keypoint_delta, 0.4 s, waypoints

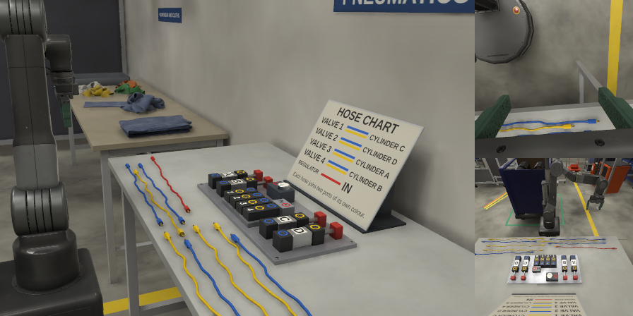R -538 331 1450, 0 100 0, -40 0 92, 110. Base. Camera 551, 0 30 95, 100 -2 0

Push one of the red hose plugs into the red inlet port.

R500594500 B500500500
